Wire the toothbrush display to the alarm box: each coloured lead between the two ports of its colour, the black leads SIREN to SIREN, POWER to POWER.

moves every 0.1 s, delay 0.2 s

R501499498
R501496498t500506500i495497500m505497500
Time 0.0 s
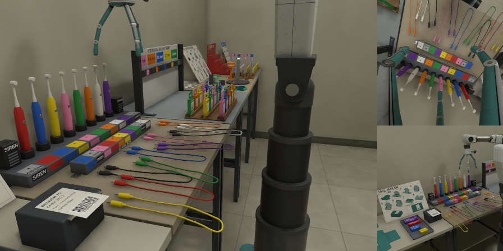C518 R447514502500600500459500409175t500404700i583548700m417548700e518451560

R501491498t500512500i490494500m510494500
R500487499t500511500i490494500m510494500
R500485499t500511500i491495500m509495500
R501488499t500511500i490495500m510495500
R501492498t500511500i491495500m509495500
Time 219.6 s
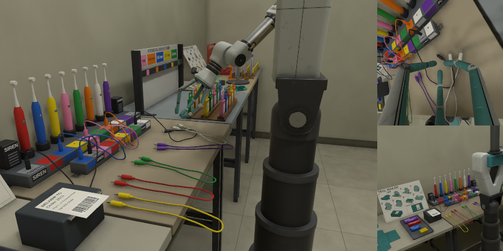C518 R490578528440579485576562519022t500483700i515509700m485508700e604463539

R478523495
R484518496
R489513497
R493510497
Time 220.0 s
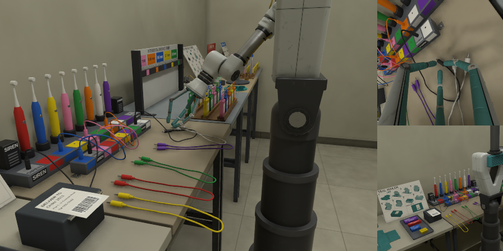C518 R482587527440579486577562517022t500483700i515509700m485508700e593471543

R497507497
R500504498
R502501499
Rt500501500i499503501m501502501
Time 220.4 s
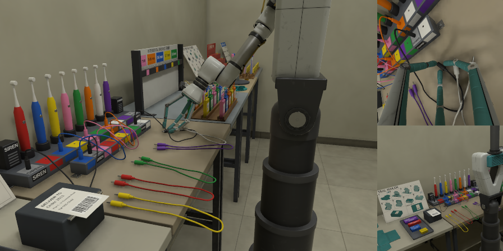C518 R479591526440579487577561517020t500483700i515506699m486507699e588472544

Rt500502500m500502501
Rt500505499i494501499m506499499
Rt500506498i492500498m508499498
Rt500506498i492500498m507499498
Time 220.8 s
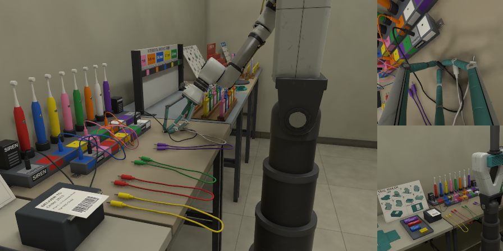C518 R479592526440579487577561517015t500485700i513503699m488504699e588472544

Rm505499499
hold
Rm505498499
hold
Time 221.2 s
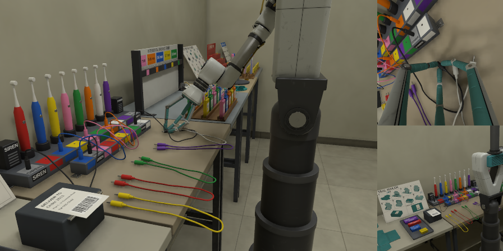C518 R479592526440579486577561517011t500487699i512502698m490504699e588472544

hold
hold
R498493501500501501500
R497488502
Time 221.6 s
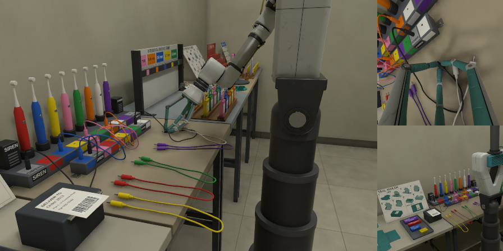C518 R479592526440579486577561517011t500487699i512502698m490504699e588472544

R499486500m506498498
R501481499t500501500i494498498
R502476498m507498497e519493495
R501472497e521494494
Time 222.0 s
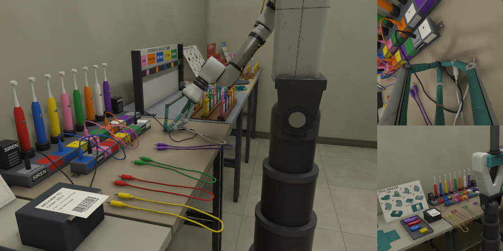C518 R479589526439578487576563516009t500490698i511504699m489504699e591471543

R495474496500505498500
R488478496500511499500
R479487498501517500500i493498498
R473495499501520501500
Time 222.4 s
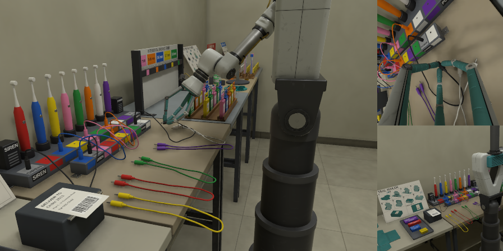C518 R478581526439578489577562514009t500490698i511503699m490504698e595470542

R469500499501521502500
R469501498500522502500
R471501498500521502500t500500501
R474500498500519502500
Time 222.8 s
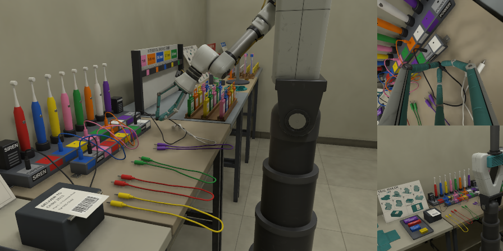C518 R468579527437578504578563496009t500490698i511503699m490504698e585472544

R480500499500515502500m507499498
R486499499500510501500t500501499
R494500499500506501500
R498499498
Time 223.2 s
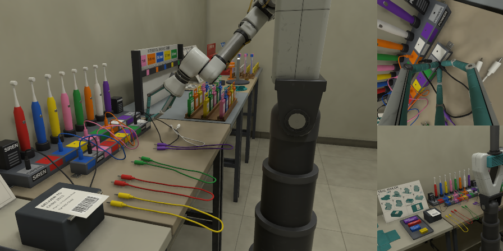C518 R460580528438577517574564480010t500489699i511503699m490504698e574475546

hold
hold
hold
R498501499t500501500i491497497m509497497
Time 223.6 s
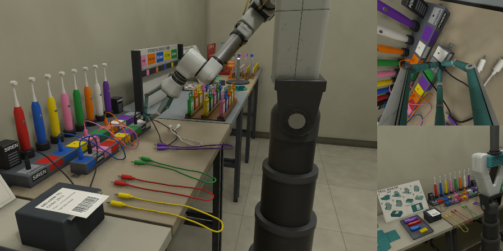C518 R458580528438576519573565477009t500490698i511503699m490504699e573476546

R497504500t500505498i486494494m514494494
R497506500t500506498i484493494m516493494
R498506500t500504499i488495496m512495496
R500504499t500501500i496499499m503499499
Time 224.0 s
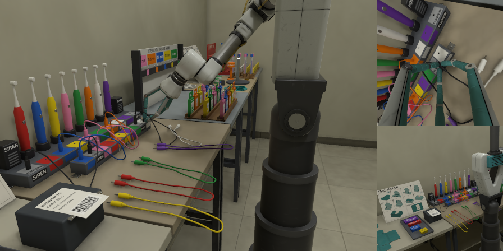C518 R458581528438576519573565477007t500491698i511502698m491503698e571476546

R502502499500500499500t500498500i501502500m499501500
R502502498t500497500i502503500m498501500
R502503499501500500500t500497500i502503500m498502500
R502503499502500505500
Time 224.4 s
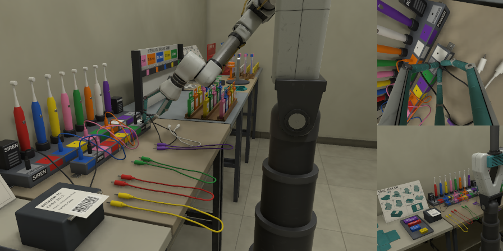C518 R458583528439577519573564477011t500489698i513502698m489504698e571476546

R504504499503500510500t500499501
R504505498504500514500
R504505498504500514500
R502504497503499510500
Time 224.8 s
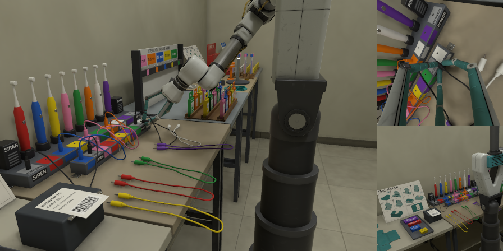C518 R458583529432570521567571479015t500486699i514504698m488506699e572479545

R501502498
hold
Rt500499500i498503501m501501501
R500500499500500500500t500501500i498503500m501500500
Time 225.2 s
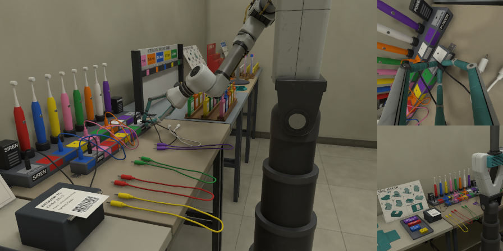C518 R458584528426563523560578482016t500485699i514504698m488506699e572481545

Rt500506498i492498498m507497498
Rt500507498m507496497
hold
Rt500507498i493496497m506497497
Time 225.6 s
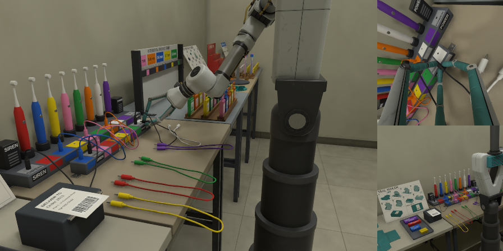C518 R458584528426563523560578482012t500486698i511506698m491505698e572481545

Rt500508498i491495497m507496497
Rt500509498i490494496m508495497
R501498499t500510497i489493495m510495496
R501495498t500511497i488492495m511494496
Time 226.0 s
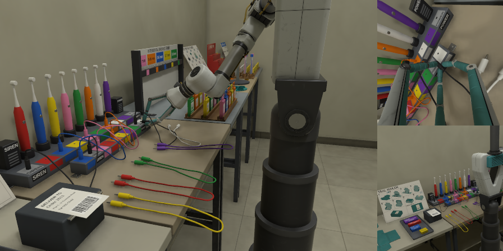C518 R458584528426563523560578482011t500486698i510506698m491505698e572481545

R502490498
R502482498497503498500
R502473499494505496500
R501462498490508494500
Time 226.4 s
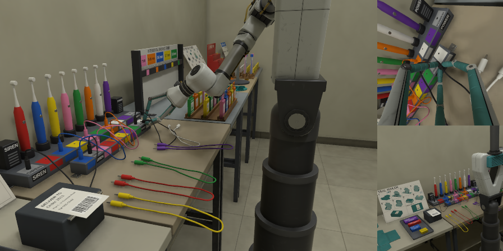C518 R459582528426564523561577480010t500488698i510506698m491505698e574479545

R502454499487511491500
R502450498485513490500t500510497i487492495m512493495
R501451499485513489500
R497459503486514489500
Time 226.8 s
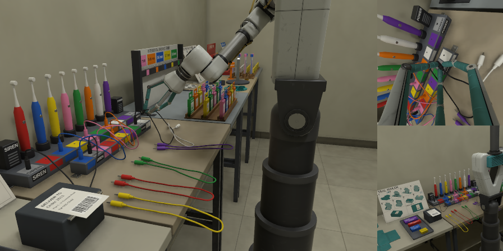C518 R459568529435573521564568463010t500488698i510506698m491505698e580474545

R491469510486515488500
R484482518488516487500
R478492524489517487500
R475498526490518487500
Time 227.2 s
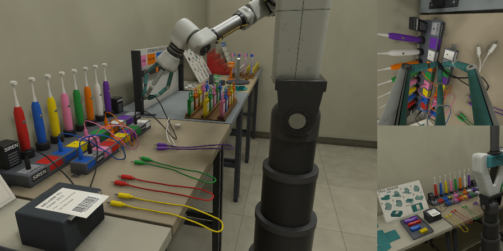C518 R457557532449584518563551442010t500488698i510506698m491505698e578470546

R474500528490518487500
R474500528491518487500
R474500529491518487500
R474500529491518488500
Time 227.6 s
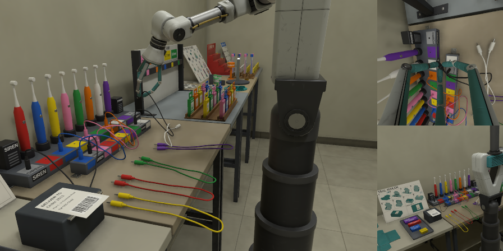C518 R450558542466593516556533424010t500488698i510506698m491505698e562469546

R474500529491518488500e447495491
R474500529491517488500e443494487
R474500530491517488500
R475501529492516488500
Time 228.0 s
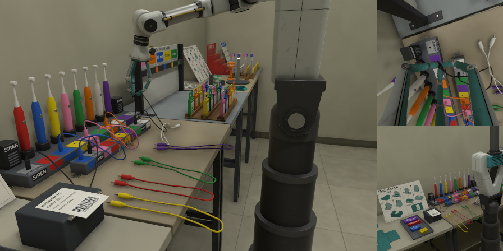C518 R440559554486599509540514409010t500488698i510506698m491505698e544467543

R478501526493515489500
R483500520495512492500
R489498513496509495500
R496498506
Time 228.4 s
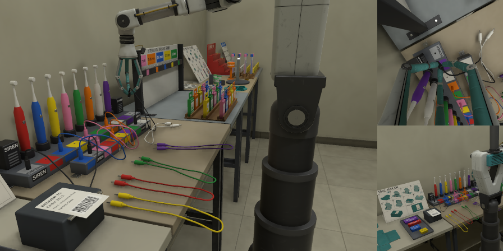C518 R433560562499600501525501403010t500488698i510506698m491505698e523468536

R499498502
hold
hold
R501498499501500500500
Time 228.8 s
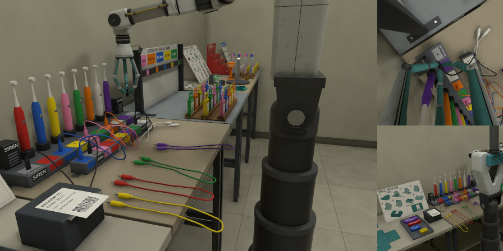C518 R433560563500600499522499403010t500488698i510506698m491505698e519469533

hold
hold
hold
hold
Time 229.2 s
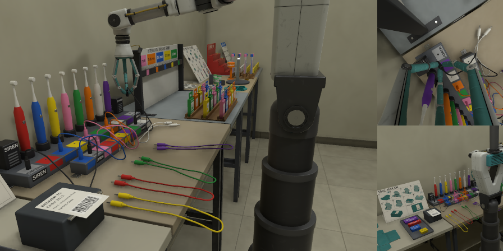C518 R433560563500600500522500403010t500488698i510506698m491505698e519469533

hold
R502497497
hold
hold
hold
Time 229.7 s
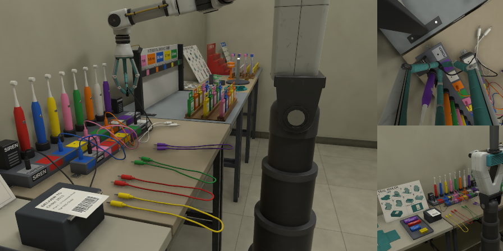C518 R433560563500600500522500403010t500488698i510506698m491505698e519468534

hold
R501503499t500508497i489494496m510494496
R502509498t500506498i491495497m508495497
R503521498t500505499i492495498m507496498
R503529498i493495498m506496498
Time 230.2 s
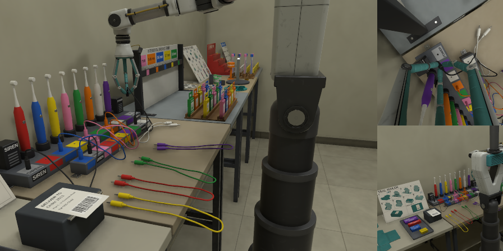C518 R433561563500600500522500403010t500488698i510507698m491505698e519469534

R504534498t500504499i494496498m506497498
R504532498
R504526498m505497498
R503520498500500501500t500504499i495496498
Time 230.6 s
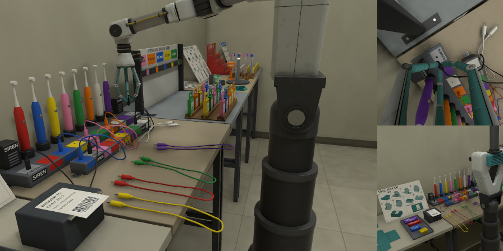C518 R434572563500600500522500403010t500488699i510506699m491505698e518474532

R501513499m505498498
R501509499i495497498
R500502501
R500498504t500502499i497498498m502498499
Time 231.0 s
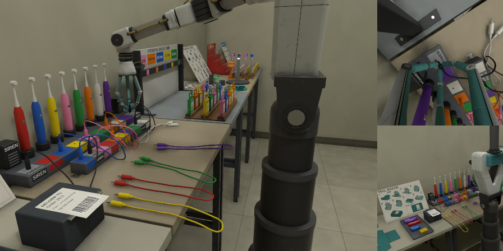C518 R434579563500600500522500403011t500488699i511506699m491506698e518478532

R499497507i496497498m503498499
R498497509
R498498509i497498499
R498499507t500501500
